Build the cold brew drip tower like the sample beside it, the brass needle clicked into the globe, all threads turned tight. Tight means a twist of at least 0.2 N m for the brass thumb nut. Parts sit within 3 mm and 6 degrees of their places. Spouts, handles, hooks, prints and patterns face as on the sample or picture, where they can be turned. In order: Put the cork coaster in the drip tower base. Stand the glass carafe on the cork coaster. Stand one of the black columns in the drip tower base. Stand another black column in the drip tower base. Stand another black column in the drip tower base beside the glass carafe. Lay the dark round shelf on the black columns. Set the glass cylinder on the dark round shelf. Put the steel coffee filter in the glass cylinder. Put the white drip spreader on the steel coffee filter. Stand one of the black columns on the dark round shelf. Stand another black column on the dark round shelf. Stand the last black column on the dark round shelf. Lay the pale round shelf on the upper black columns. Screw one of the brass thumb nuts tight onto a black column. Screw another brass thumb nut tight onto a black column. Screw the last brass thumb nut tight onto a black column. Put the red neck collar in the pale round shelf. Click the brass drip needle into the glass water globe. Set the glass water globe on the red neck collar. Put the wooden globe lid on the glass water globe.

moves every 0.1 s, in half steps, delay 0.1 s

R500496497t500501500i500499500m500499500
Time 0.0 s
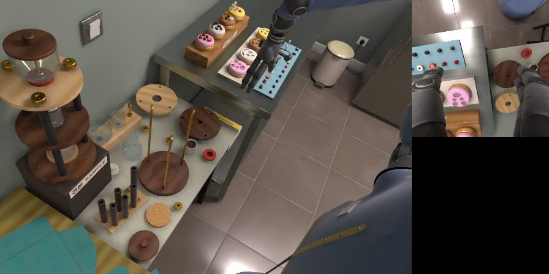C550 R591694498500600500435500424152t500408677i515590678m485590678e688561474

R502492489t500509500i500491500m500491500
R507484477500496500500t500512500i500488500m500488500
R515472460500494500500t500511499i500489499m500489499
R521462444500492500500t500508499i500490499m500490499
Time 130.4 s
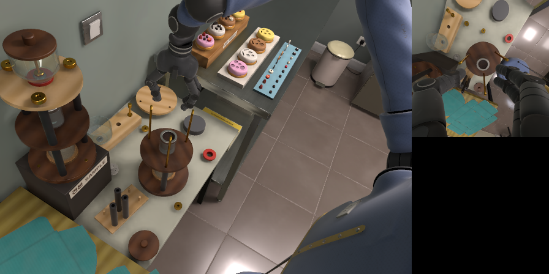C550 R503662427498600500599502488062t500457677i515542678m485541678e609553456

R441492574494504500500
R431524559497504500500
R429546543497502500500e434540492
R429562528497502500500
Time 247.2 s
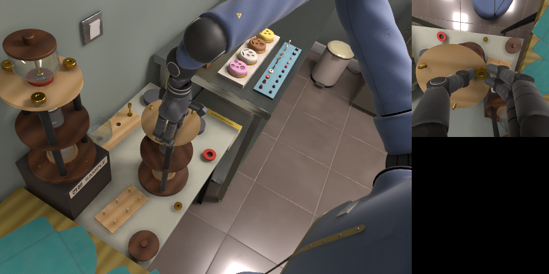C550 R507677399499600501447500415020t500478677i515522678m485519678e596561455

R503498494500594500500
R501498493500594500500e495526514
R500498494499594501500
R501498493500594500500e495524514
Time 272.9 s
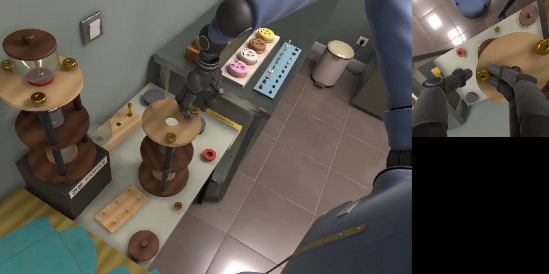C550 R525677427499600500418499442034t500471677i515527678m485528679e623557466

R499498499500450500500
R499498499500450500500
R500496500500452500500e501490490
R499496499500452500500
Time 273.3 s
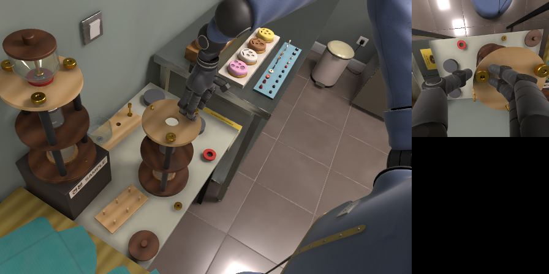C550 R525677427500600500446500416033t500471677i515527678m485528679e623554464

R499498499501452501500
R499498499501452501500
R499498499500450500500e497490492
R497496497500448500500
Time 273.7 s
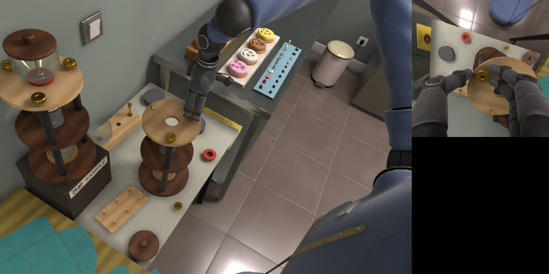C550 R524677427499600500476500403033t500471677i515527678m485528679e623553463

R497496497500432500500
R497498497500414500500e496484483
R497498497501408501500
R498496496501406501500
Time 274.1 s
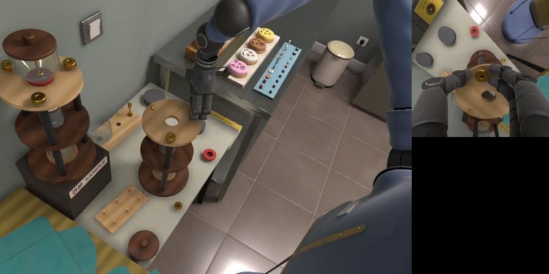C550 R524677428500600500529500404033t500471677i515527678m485528679e622549459

R497496494500406500500e495480479
R496498496500406500500
R497496494501406501500
R500498494501406501500e496480478
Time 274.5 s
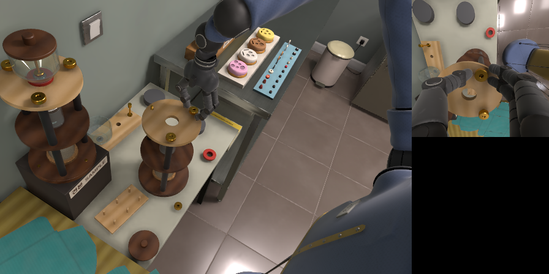C550 R523676427500600500585500448033t500471677i515527678m485528679e621544454

R500498494500406500500
R500496494500406500500e495480476
R500498494500406500500
R501496493501404501500
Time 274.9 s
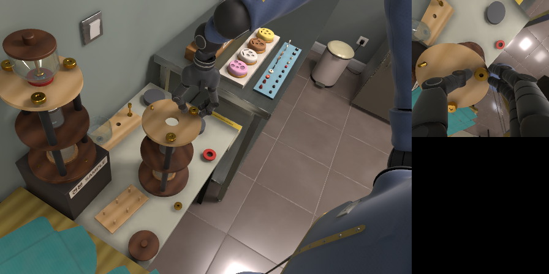C550 R523677427500600500598500518033t500471677i515527678m485528679e620539449

R503496494501402501500e497478473
R503496494500402500500
R504496496500402500500e494480471
R504498496500402500500
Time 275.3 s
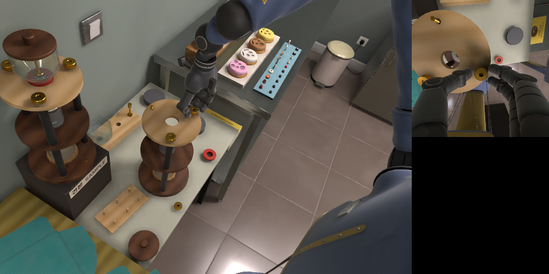C550 R523676426499600500551500586033t500471677i515527678m485528679e620532440

R503498497500400500500
R503498497500400500500e493482469
R503496497500412500500e496490483
R501496499500432500500e502514521
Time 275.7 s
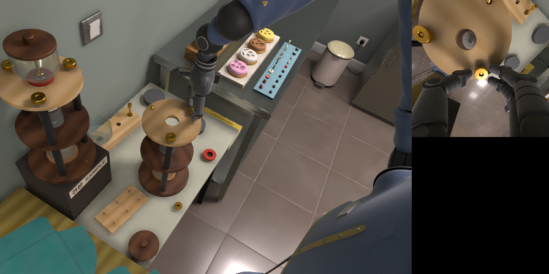C550 R524676426500600500478499598033t500471677i515527678m485528679e619528434

R501498499500456500500e503524535
R500500500500480500500
R500498497
hold
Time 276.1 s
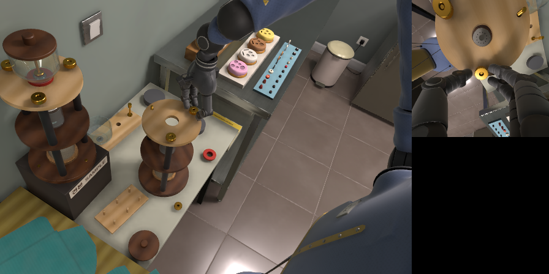C550 R524677427500600500452500588033t500471677i515527678m485528679e620531438

hold
hold
R500498497500502500500t500504500i500496500m500495500e498512514
R498498496500504500500t500505500i500495500m500494500e500518524
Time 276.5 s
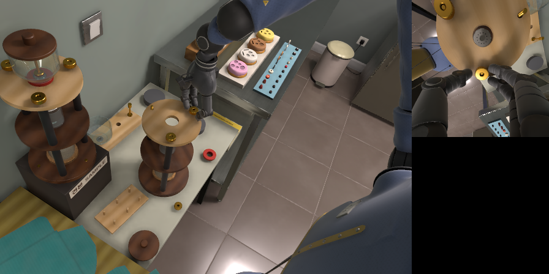C550 R524676426500600500452500588033t500471677i515527678m485528679e620531438

R498498496501506501500t500505500i500495500m500494500e498520526
R501496496501506501500t500505500i500495500m500494500e500518524
R501496496500504500500t500505500i500495500m500494500e500520524
R501498496500508500500t500502500i500499500m500499499e499526528
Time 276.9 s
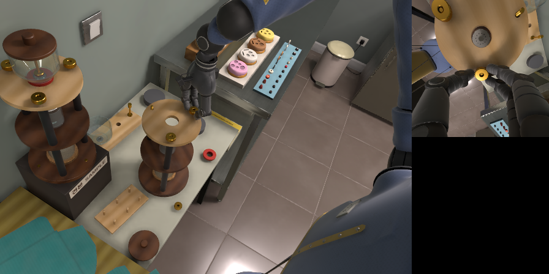C550 R524676426499600501456499590021t500477677i515522679m485521679e621535444

R500498497500526500500t500502499i500497499m500497499e500532535
R498498496500546500500m500497498e498520520
R498498496500570500500
R500498494500586500500t500503499e497518519
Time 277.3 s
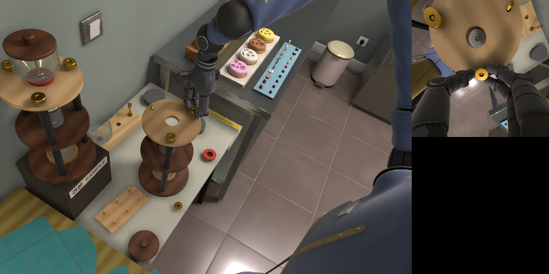C550 R523676426499600500474500597020t500478677i515521678m485520678e621538448

R500498494500592500500
R498498496500594500500
R498498496500594500500e497526524
R500496497500594500500
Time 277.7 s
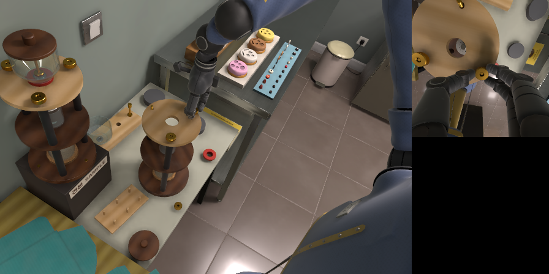C550 R523676426499600501542500591020t500478677i515521678m485520678e621543453

R500498497500594500500
R498498496500594500500e497524521
R500498497500594500500
R500498497500594500500
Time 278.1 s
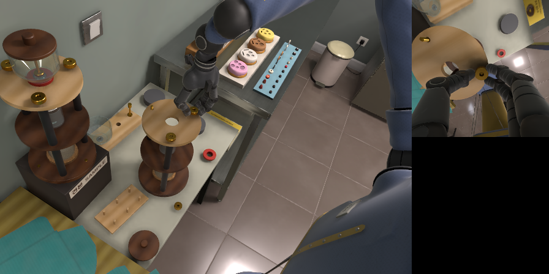C550 R523676426499600501592501540020t500478677i515521678m485520678e621547457

R500498497499594499500e497524521
R500496497500594500500m500499500
R500498497500594500500
R501498496500594500500e498524517
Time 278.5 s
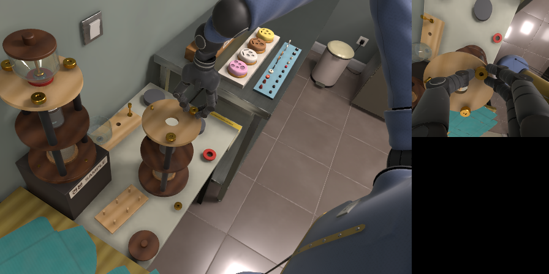C550 R523676426499600501595501469020t500477677i515521678m485519678e621552462

R501498499500594500500
R501496496500592500500
R503498497500594500500e498522517
R501498496500594500500
